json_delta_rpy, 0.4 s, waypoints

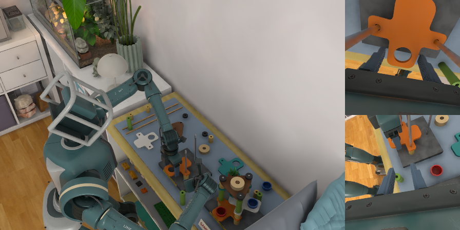R 460 -66 175, -17 69 -70, 97 23 0, 34. L 405 90 82, 0 0 -100, 40 -92 0, 72. Base. Camera 250 -1042 1480, 11 73 -68, 98 -18 -3

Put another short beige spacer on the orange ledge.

{"right": {"position": {"x": -0.2, "y": 0.0, "z": 0.1}}, "left": {"position": {"x": -4.0, "y": 25.1, "z": 44.1}, "rotation": {"roll": 1.7, "pitch": -4.1, "yaw": -5.7}}, "base": {"forward": 0.1, "left": -0.1, "turn_left": 0.0}}
